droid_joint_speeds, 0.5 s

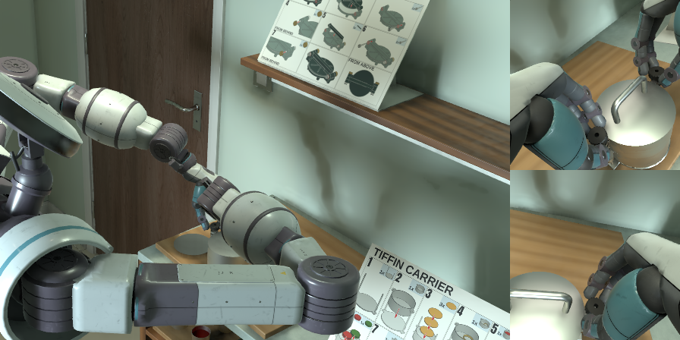R joints 114 38 -95 121 46 -83 111, 685 -11 995, 8 23 -97, 95 -32 0, 23, tips 23 39 152, 35 80 155, 9 84 154. L joints 129 58 -114 115 81 -38 40, 683 146 995, -12 -23 -97, -90 44 1, 22, tips 24 -38 153, 35 -82 155, 9 -77 154. Torso joints 457. Base. Camera -379 -1217 2075, 58 66 -47, 77 -63 7

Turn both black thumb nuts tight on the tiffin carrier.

[0.13, 0.22, -0.14, -0.23, 0.74, 1.09, -1.74, 0.75, -0.001, -0.010, 0.002, -0.002, 0.006, 0.000, 0.000, -0.003, 0.000, -0.20, -0.09, 0.25, 0.32, -1.01, -0.92, 1.91, 0.73, -0.005, 0.008, 0.002, 0.000, -0.006, 0.000, 0.000, -0.011, 0.002, 0.000, 0.000, 0.000, 0.000]
